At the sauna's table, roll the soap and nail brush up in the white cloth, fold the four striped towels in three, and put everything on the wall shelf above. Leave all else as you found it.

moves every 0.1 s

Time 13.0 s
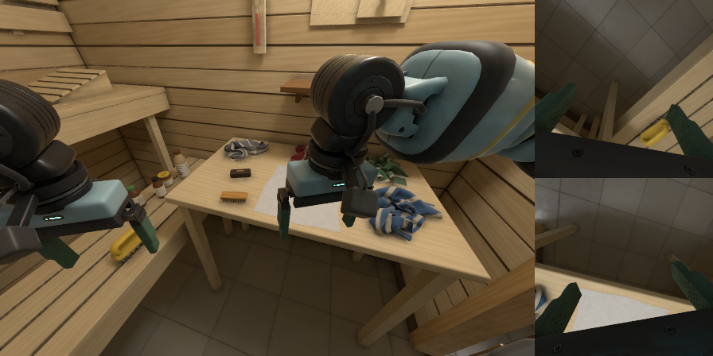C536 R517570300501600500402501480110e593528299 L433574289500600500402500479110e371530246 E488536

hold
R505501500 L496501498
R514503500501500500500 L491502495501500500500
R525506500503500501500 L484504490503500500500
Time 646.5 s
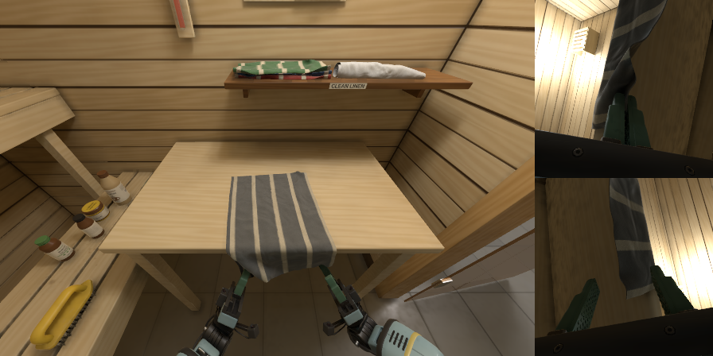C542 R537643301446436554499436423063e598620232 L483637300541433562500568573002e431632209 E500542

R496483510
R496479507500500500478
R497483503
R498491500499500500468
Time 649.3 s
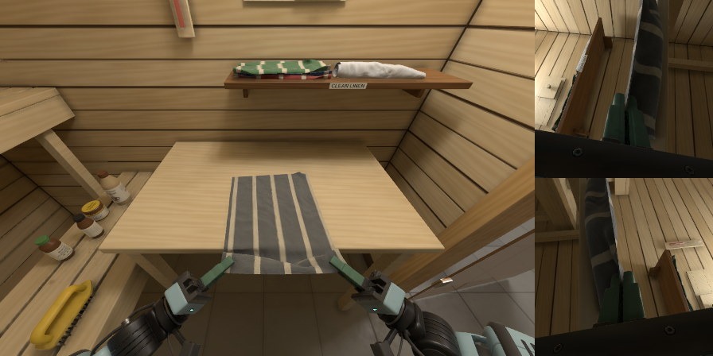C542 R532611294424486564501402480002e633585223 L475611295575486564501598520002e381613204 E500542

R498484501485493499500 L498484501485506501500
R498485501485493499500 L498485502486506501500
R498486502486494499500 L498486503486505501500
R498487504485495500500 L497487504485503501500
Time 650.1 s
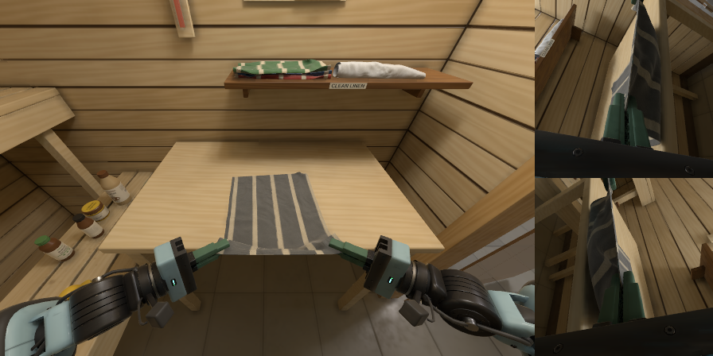C542 R530599298415512551501403524002e638570228 L474600298581515556500597475002e364594226 E500542

R500494508491498501500 L497494508491500500500e494485516
R500495507492498501500 L498495507492500500500e496487514
R499495506492498500500 L498495507493500500500e497489513
R499495507492499500500 L498495507492499500500e497489512
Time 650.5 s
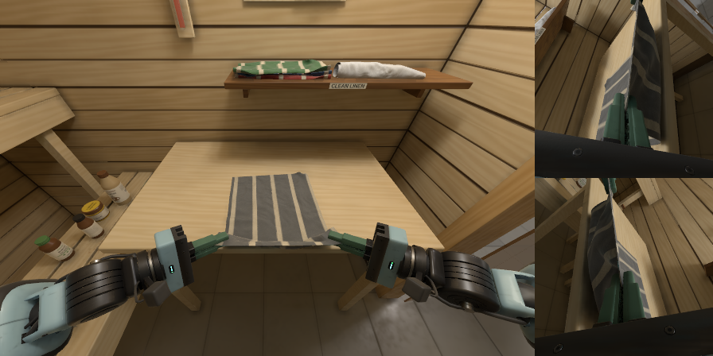C542 R530597301413519546500408539002e638563234 L473597302581523553499592461002e363589232 E500542

R499495507492500500500 L498495507491499500500
R499495507491500500500 L498494508491499500500
R499495508490501499500 L497494509490499501500
R499494510488502498500 L497493511489498502500
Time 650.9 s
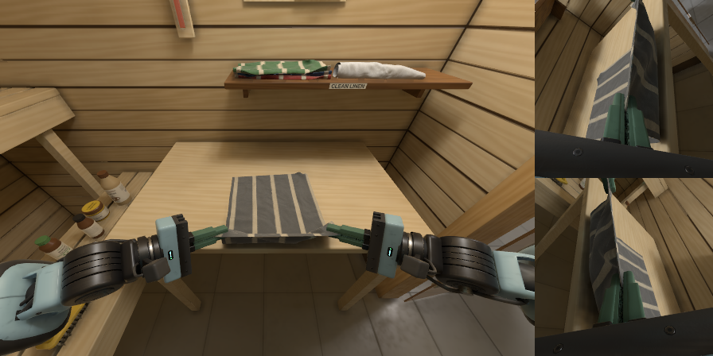C542 R529594305414526544500414551002e638556240 L472595305580532551499585448002e362585238 E500542

R499494511487503497500 L498493512488498502500
R498493512487503497500 L498493512487498501500
R498493511486503497500 L498492512486497501500
R498492510485504497500 L498491512486497502500
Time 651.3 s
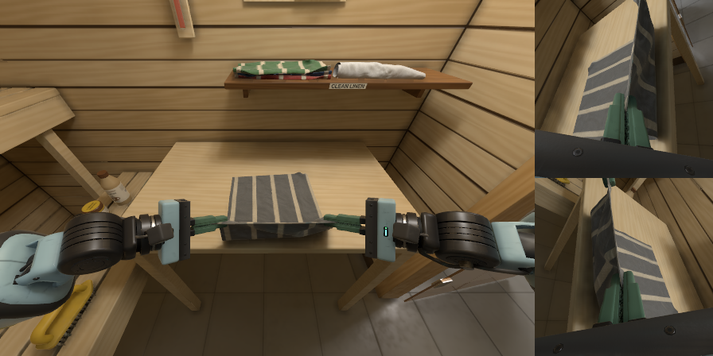C542 R529592309418539541499427568002e635542248 L472592310577544546499573432002e363582245 E500542

R498491509486504497500 L498491511486498502500
R498492507490503497500 L499492507489498502500
R498493504493503497500 L499493504492498502500
R499495504494503497500e497493502 L499494502493499501500
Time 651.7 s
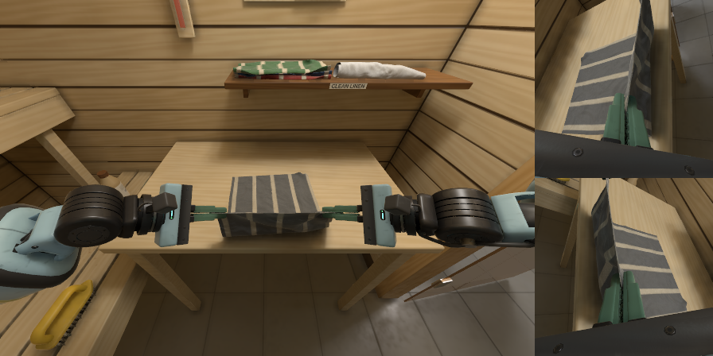C542 R528589312422549539500437578002e629526253 L471589312574553541499562421002e366579252 E500542

R501494503493502498500e503508498 L500494502493499501500
R500490502490501497500 L499490504492499501500
R499484501487501496500e501503500 L499485504489499502500
R499480503486502495500e497496503 L498481504486499503500
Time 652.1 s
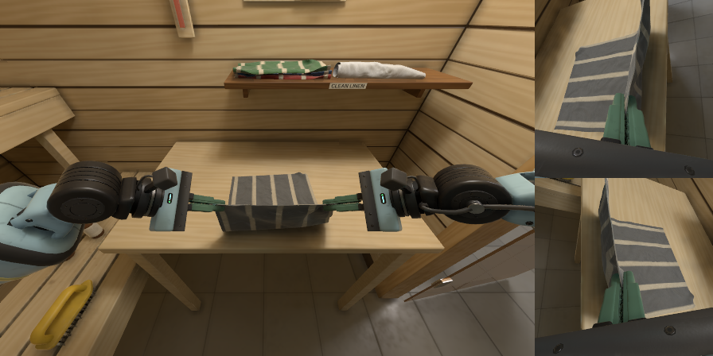C542 R528583313426558533499450587002e630528253 L471584314572560534499549413002e368577257 E500542

R499478503485503494500e495494506 L499478503485499503500
R499476502485503493500e493492508 L499476502486499503500
R499475501486503494500e492490508 L498475501486499503500
R499472499487503494500e492491508 L498473500486499502500
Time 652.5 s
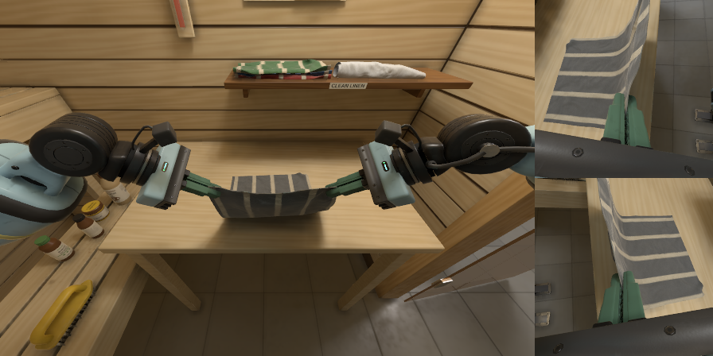C542 R528573314433571522499469595002e627524256 L470573315569569521499530405002e372570266 E500542

R499470497488502495500e492495509 L499471498488499501500
R499469496489501496500e493498509 L499468496490499501500
R499466494491501496500e493498509 L499465495491500501500
R499463492492501496500e493494507 L499462493492500500500
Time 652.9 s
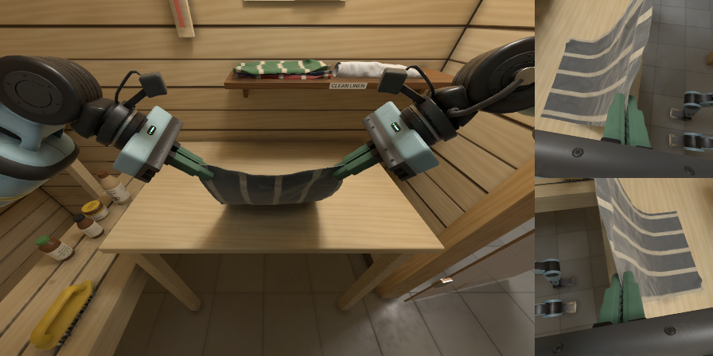C542 R528559312439578513500484599002e624523260 L469559313568573511499515401002e376563273 E500542

R499461491492500497500e491491507 L498461492492500500500
R499461490492500497500e491491507 L498461490492500500500
R500462489492500497500e490492508 L499462490492500500500
R500464488494500498500e492493506 L500463489494500500500
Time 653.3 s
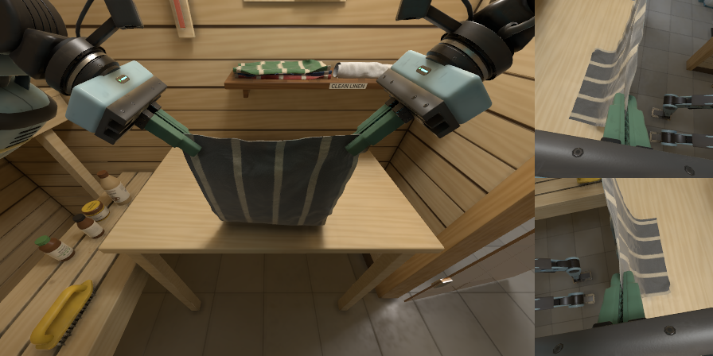C542 R527542308443582504500495600002e620519263 L469542309568573502500504400002e380553278 E500542

R500466487496500498500e494496505 L500465487
R501466484e494494503 L500466484499500500500
R500467482499500499500e495494502 L500467482498500500500
R500467479499500499500e495494502 L500467479
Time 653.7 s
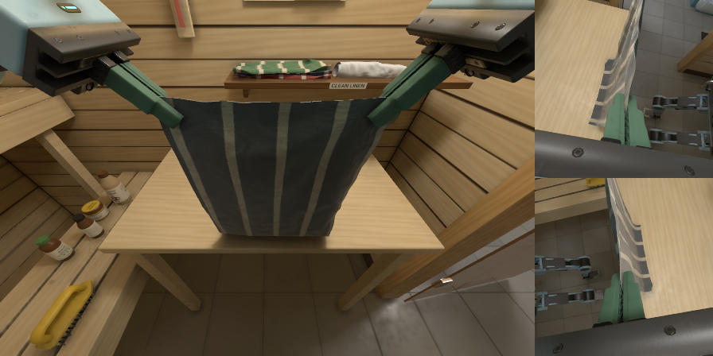C542 R527527301444583502500498600002e617516264 L469527302568573500500501400002e383544280 E500542

R500468477498500499500e494494503 L500468477e497472494
R500473479498500499500e495494502 L500473479499500500500e496472491
R500480483 L500478483e497481494
R500488490 L500488490e500491498
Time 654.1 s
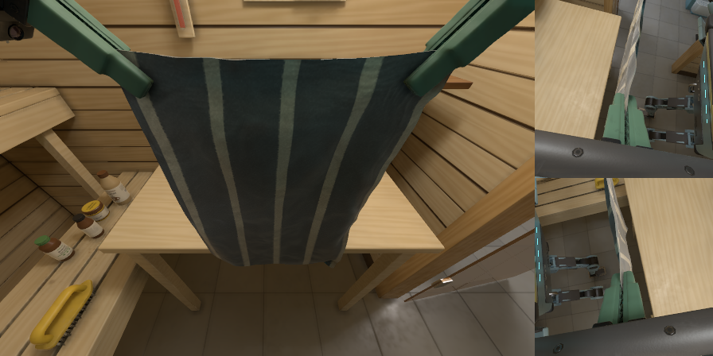C542 R527516293445584501500499600002e615513264 L469516294568573500500500400002e382533278 E500542

R500495496 L500495497499501500500
L500499500
hold
hold
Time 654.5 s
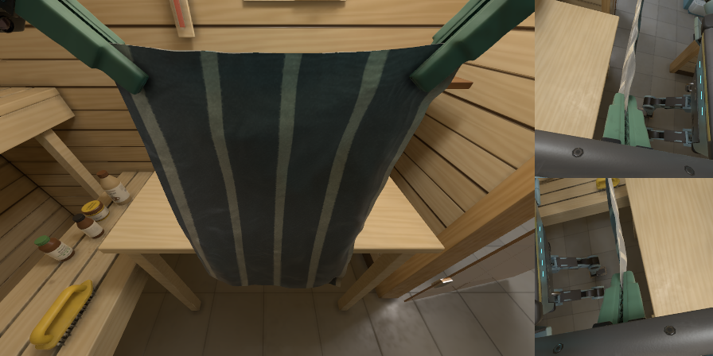C542 R527516292445584500500500600002e615513264 L469516293568573499499500400002e382532278 E500542

hold
hold
hold
hold
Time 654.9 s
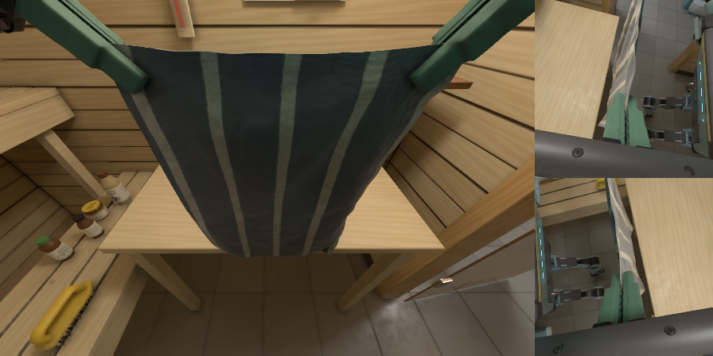C542 R527516292445584500500500600002e615513264 L469516293568573499499500400002e382532278 E500542

hold
hold
hold
hold
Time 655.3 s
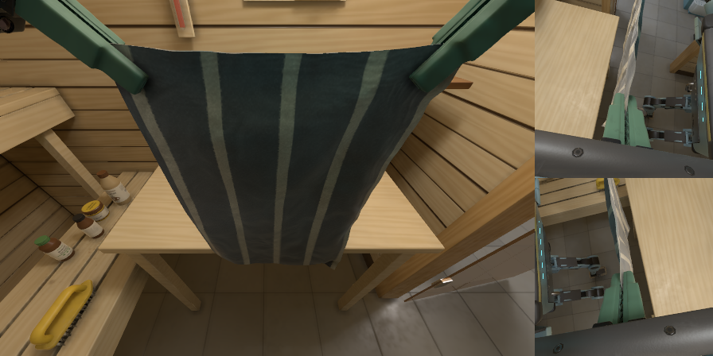C542 R527516292445584500500500600002e615513264 L469516293568573499499500400002e382532278 E500542

hold
hold
hold
hold
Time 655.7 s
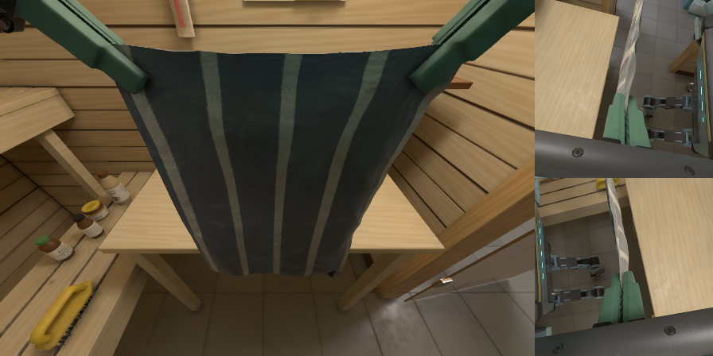C542 R527516292445584500500500600002e615513264 L469516293568573499499500400002e382532278 E500542

hold
hold
hold
hold
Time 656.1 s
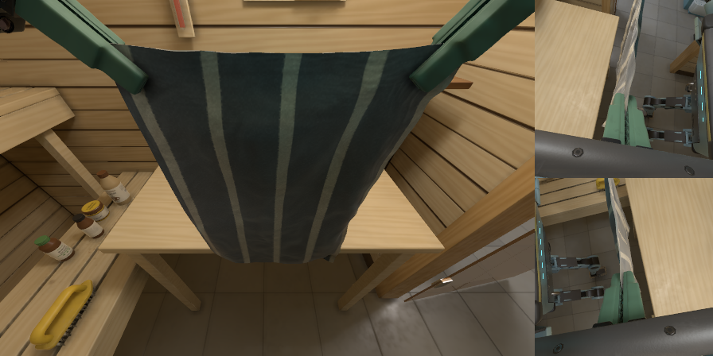C542 R527516292445584500500500600002e615513264 L469516293568573499499500400002e382532278 E500542

hold
hold
hold
hold
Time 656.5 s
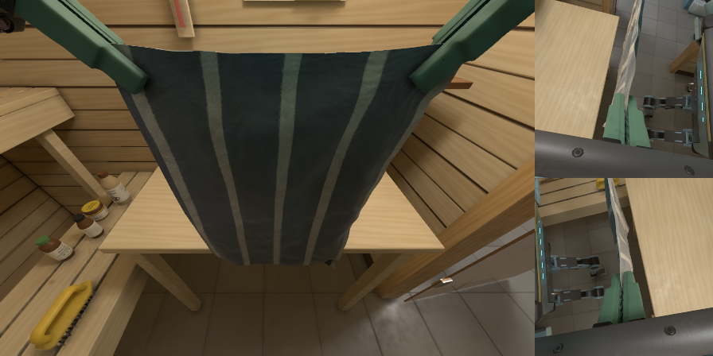C542 R527516292445584500500500600002e615513264 L469516293568573499499500400002e382532278 E500542

hold
hold
hold
hold
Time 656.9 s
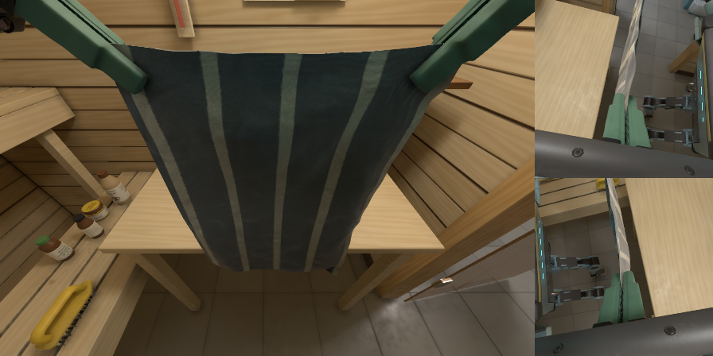C542 R527516292445584500500500600002e615513264 L469516293568573499499500400002e382532278 E500542

hold
hold
hold
hold
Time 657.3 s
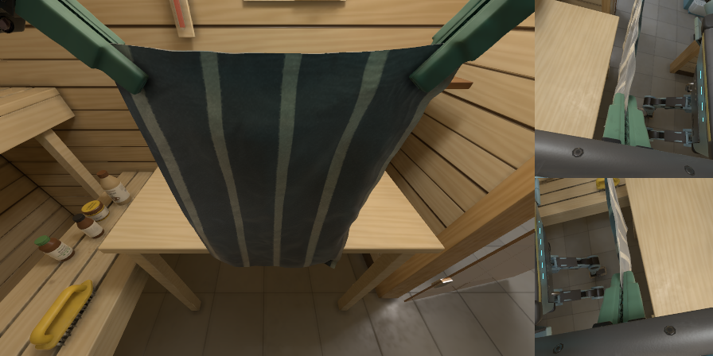C542 R527516292445584500500500600002e615513264 L469516293568573499499500400002e382532278 E500542

hold
hold
hold
hold
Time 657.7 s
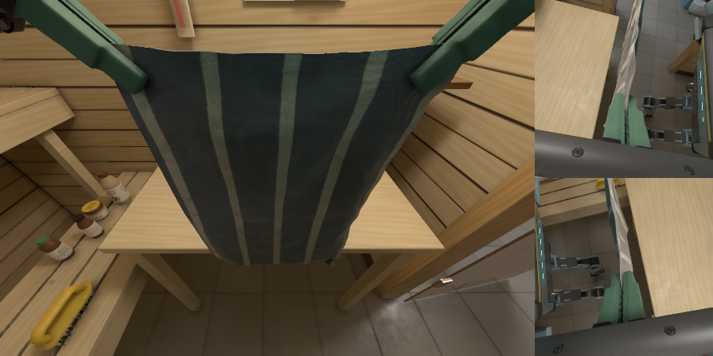C542 R527516292445584500500500600002e615513264 L469516293568573499499500400002e382532278 E500542

hold
hold
R501507500499500500500 L500507500499500500500
R501516500498500500500 L500516500498500499500
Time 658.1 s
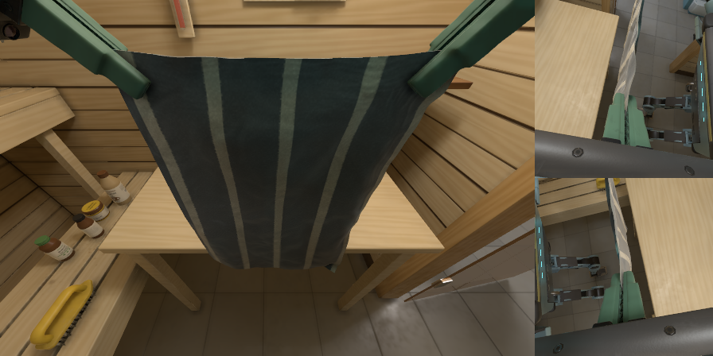C542 R528518292445584500500500600002e616514264 L469518293568573499499499400002e382533278 E500542

R500525501497500501500 L500525500497499499500
R500531501496500502500 L499531500496500500500
R501534502495500502500 L499534500496500500500
R501534502495500502500 L500534501496500499500
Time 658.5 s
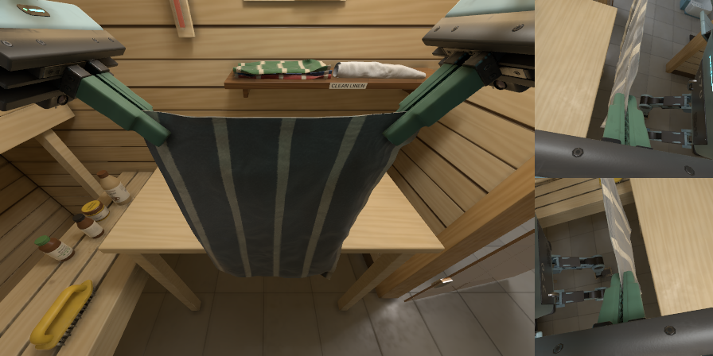C542 R528531293443582495500506600002e619521264 L468531293569572495500494400002e378542276 E500542

R501534502496501502500e508515497 L500534501496500499500
R500534501496501501500 L499534501496500500500
R500534502496500501500 L499534501496500500500
R500534503496500502500 L500534501496500500500
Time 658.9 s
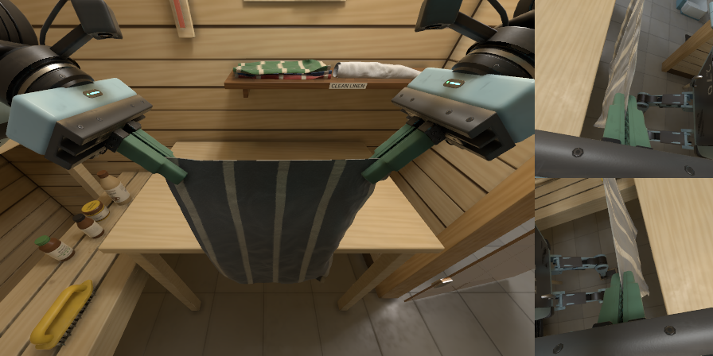C542 R528546293441580490500512599002e623528263 L468546294569571491500488401002e374551273 E500542

R501535503497500501500 L500535501497500500500
R501535502498500500500 L500536502498500500500
R500536502e504512498 L500536503498500500500
R500537504499500499500e504510498 L500537503
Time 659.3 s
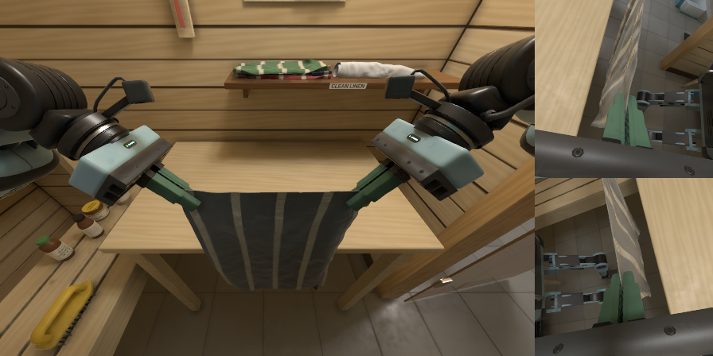C542 R528562294441580488500515599002e625535263 L469562295570571489499485401002e372559269 E500542

R501537505499500499500 L500537504499500501500
R501536505498500499500 L499535505499500501500
R500532505 L499532506499500501500
R500529507 L500530508499500501500
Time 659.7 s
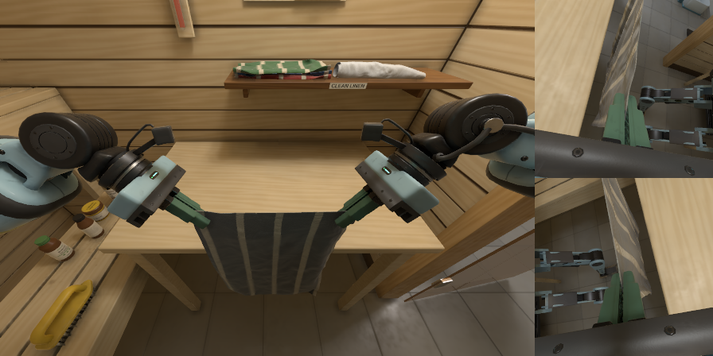C542 R528577296441580486500517599002e626541263 L468577297569572487499483401002e370566266 E500542

R501526512499500500500 L500526512
R501524518 L500523517
R500521526 L500521526e507506506
R500518532 L500519532
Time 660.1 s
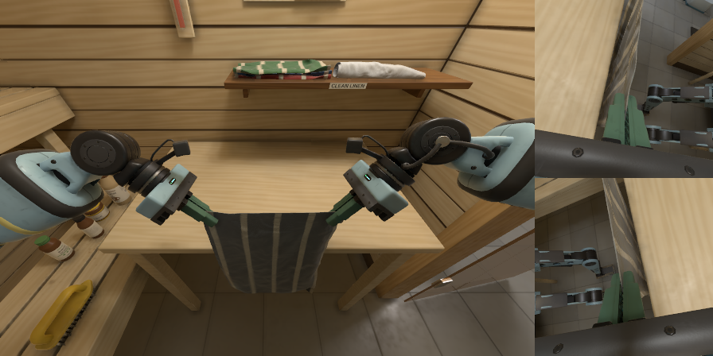C542 R528586305441580485500518598002e623546267 L469586306568572487499483401002e373570267 E500542

R500513535e487503515 L500513535
R501508535502501500500 L500507535501499500500
R501501534504501500500 L500501534503499500500
R500496533506500500500 L500496534505500500500
